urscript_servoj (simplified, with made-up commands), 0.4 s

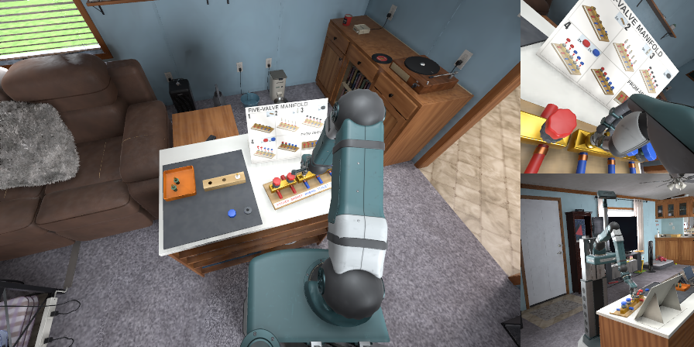R joints 6 55 112 -24 -5, 589 -43 905, 0 -5 -100, 100 -3 1, 4, tips 15 36 124, 24 54 125, 6 56 125. Torso joints 801. Base. Head 0 56. Camera 11 173 1744, 56 0 -83, 0 -100 0
servoj([0.1036, 0.9655, 1.9484, -0.4255, -0.0899])
rq_move(245)
set_thumb([0.015, 0.036, 0.124])
set_index([0.024, 0.054, 0.125])
set_middle([0.006, 0.056, 0.125])
set_torso([0.801])
set_base([0.000, 0.000, 0.0000])
set_head([-0.0008, 0.9798])

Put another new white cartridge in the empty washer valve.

servoj([0.1038, 1.0038, 1.9293, -0.4455, -0.0898])
rq_move(247)
set_thumb([0.015, 0.035, 0.124])
set_index([0.024, 0.055, 0.125])
set_middle([0.006, 0.057, 0.125])
set_base([0.000, 0.000, -0.0001])
set_head([-0.0037, 0.9798])
